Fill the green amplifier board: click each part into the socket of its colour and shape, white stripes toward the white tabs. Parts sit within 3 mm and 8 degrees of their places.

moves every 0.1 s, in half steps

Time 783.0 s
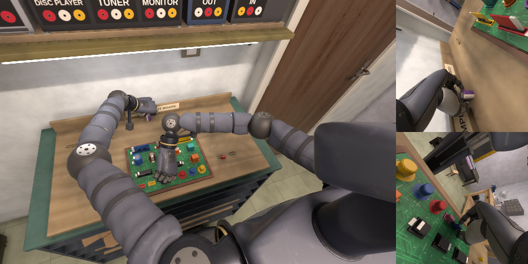C552 R487669327461590481535496406005t515532624i516561626m507543572r490541564l478540558e570617355 L462670406487591540406501467021t515479625i515428626m506457574r490460566l479461560e449606306

R500470500499502499500m500500502r500500502l501500501
R497476497502514493500m500501502e505480509
R497490494505526487500r500499501e508480512
R496498493506532486500l500499501e510484510
R496500493503534486500e508488509
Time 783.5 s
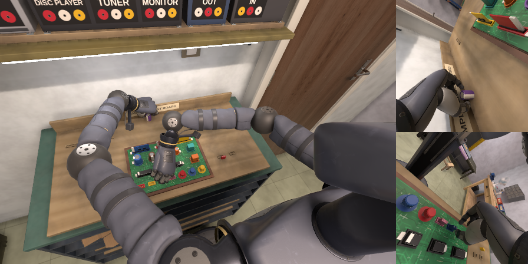C552 R486666326467594491515496401005t515532624i516561626m507544574r490540566l479539559e572612357 L462670406487591540406501467021t515479625i515428626m506457574r490460566l479461560e449606306

R496498493503534486500
R497500494502532485500
R496498496501532486500
R496498496499532484500e503504500
R496500496499532484500
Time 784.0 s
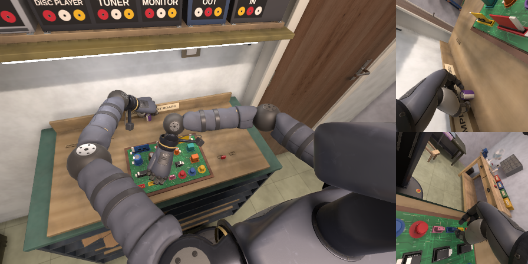C552 R485666325480598500484497401005t515532624i516561626m507544574r490540566l479539560e573610358 L462670406487591540406501467021t515479625i515428626m506457574r490460566l479461560e449606306

R495500494499532484500
R495498494498532486500e500500500
R496498496496532484500e500510497
R494500497495532486500
R494500497496530487500
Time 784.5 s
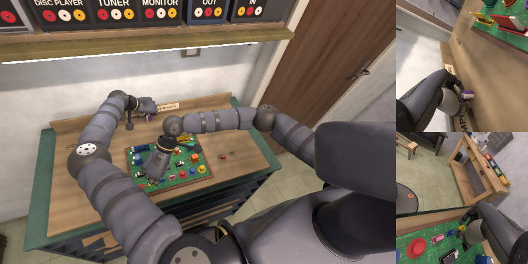C552 R484666324494600502455499411005t515532624i516561626m507544574r490540566l479539560e572610358 L462670406487591540406501467021t515479625i515428626m506457574r490460566l479461560e449605306

R497500497496526487500
R497496497497518491500
R499498499497510497500
hold
R501500501500500500500
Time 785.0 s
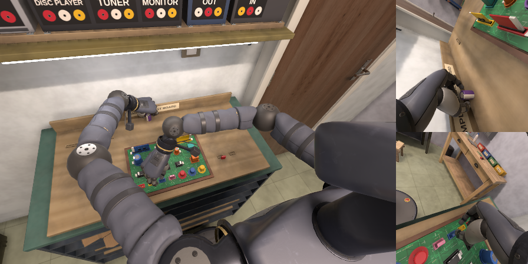C552 R484665323500600500445500417005t515532624i516561626m507544574r490540566l479539560e572609358 L462670406487591540406501467021t515479625i515428626m506457574r490460566l479461560e449606306

hold
Lt500494500i500506500
R500504500
R500512500 L500502500t500494500i500507500
R500522500 Lt500495500i500507500
R500530500 Lt500495500i500507500
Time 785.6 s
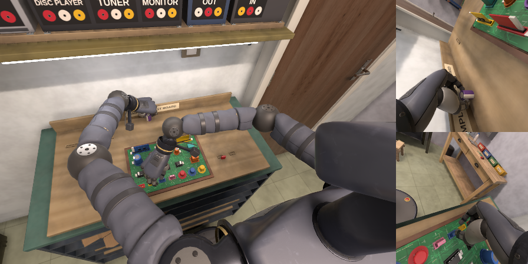C552 R484666323500600500445500417005t516533624i516561626m507544574r490540566l479539560e572610358 L462670406487591540406501467012t515472625i515435626m506457574r490460566l479461560e449606307

R500540500e500534492 L500500500t500498499i500504499
R500546500e502540490 Lt500493498i501507497m500500499r500500499l500500499
Re503536492 Lt501489496i502511496m500500497r500500497l501500497
R499542499 Lt501487496i502511496
R499520499t499499502 Li502511497m500500497r500500497l501499497
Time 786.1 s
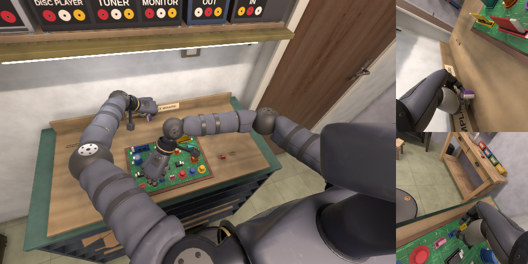C552 R484667324500600501444501417004t516533623i516561626m507544574r490540566l479539560e572613357 L463670406486591540406500467010t515471624i516437625m506457572r490460564l479461557e449606307

R500500500 Lm500500497r500500497l501500498
R499486501t499499502 Li501512497m500500497l500500498
R500478500 Lm500500497r500500497l500500498
R501480499t500500499
Lm500500497r500499497l500499498
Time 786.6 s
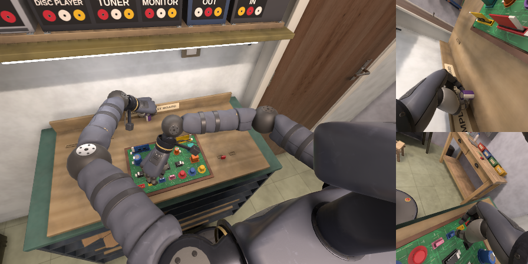C552 R484664323500600500445500417005t514532625i516561626m507544574r490540566l479539560e572612357 L462670406487591540406501467009t515471624i515436626m507456567r490460560l479460554e449606306

hold
Lm500500497r500499498l500499498
hold
hold
R514486506500504500500t500492500i499508499 L501476499m500499499r499499499l500499499
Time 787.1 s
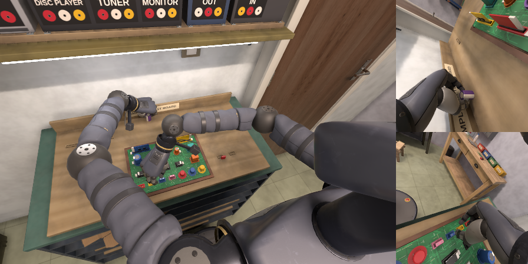C552 R484663323500600500445500417005t515532624i516561626m507544574r490540566l479539560e572612357 L462670406487591540406501467009t515471624i515436626m507456564r490459557l478459552e449606306

R531476515500510500500 L503452497499498501500
R554476526500518500500e564476539 L511430482499490501500e471444472
R574482535500524500500 L521422461500482500500r500498499
R585486541500528500500 L530432442501472501500
R586494540500528500500 L537456431500466500500e464412438
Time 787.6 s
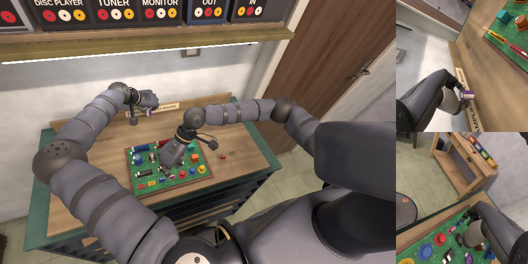C552 R499658331500600500431500428016t514525624i515569625m507544574r490540566l479539560e591607367 L465654399480590538411499455010t515471624i515436626m507455563r490457556l478458551e440591297

R581498540500526500500 L539476431499466499500e483410456
R574500538499524499500 L536490436499470499500e500410470
R567500534499524499500 L533496442499472499500e511414479
R561500531500522500500 L530500445499474499500e510440485
R557500529500518500500 L529502446499474499500e496484481
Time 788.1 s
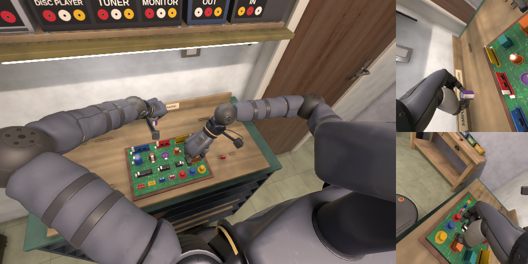C552 R519658341500600500416500446017t514525624i515569625m507544574r490540566l479539560e616605371 L474650382471590531426500432010t515471624i515436626m507455563r490457556l478458551e439568288

R560502532500520500500 L530504445499472499500e477522469
R572504537500524497500 L532506437499468499500t500489497i502513496e473542471
R583504543500528497500 L534510430500464500500e480538478
R588508544500530500500 L538518429500462500500
R582518541500526500500e590498471 L538530435500464500500
